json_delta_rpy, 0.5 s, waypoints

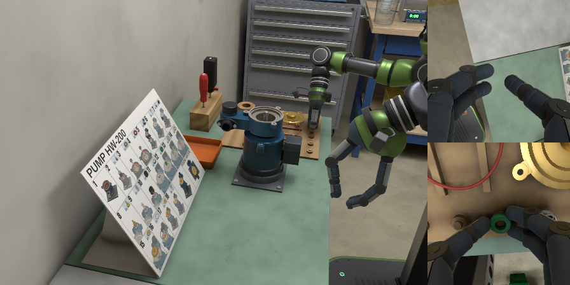R 324 -286 20, 0 0 -100, -17 -99 0, 17, tips 0 -17 146, 12 17 147, -12 16 147. L 399 457 293, 34 25 -91, 87 -45 20, 13, tips 0 15 145, 12 -14 147, -12 -15 147. Base. Camera 590 1042 740, 5 -85 -52, -100 -7 2

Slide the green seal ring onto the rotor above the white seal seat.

{"right": {"position": {"x": 0.1, "y": 0.2, "z": 13.5}, "grip": 0.01, "thumb": {"thumb_x": 0.0, "thumb_y": 5.0, "thumb_z": -2.1}, "index": {"index_x": 0.0, "index_y": -3.1, "index_z": -1.2}, "middle": {"middle_x": 0.0, "middle_y": -1.7, "middle_z": -0.6}}, "left": {"position": {"x": 0.2, "y": 0.0, "z": -0.2}, "thumb": {"thumb_x": 0.0, "thumb_y": -0.7, "thumb_z": -0.7}, "index": {"index_x": 0.0, "index_y": -0.2, "index_z": 0.1}, "middle": {"middle_x": 0.0, "middle_y": -0.4, "middle_z": -0.1}}, "base": {"forward": 0.0, "left": 0.1, "turn_left": 0.0}}
